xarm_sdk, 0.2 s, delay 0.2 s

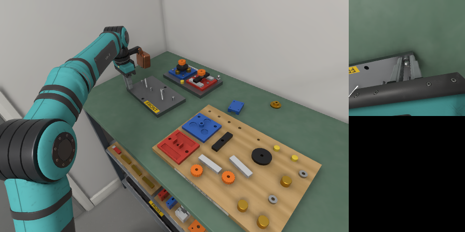R 611 667 35, 0 0 -100, -5 100 0, 16. Camera 359 -126 560, 38 63 -68, 81 -58 -8
arm.set_servo_cartesian([611.1, 667.5, 35.5, -179.9, -0.2, -177.1])
arm.set_gripper_position(125)

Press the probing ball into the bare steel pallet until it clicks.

arm.set_servo_cartesian([611.3, 666.9, 28.0, -180.0, -0.1, -177.1])
arm.set_gripper_position(0)
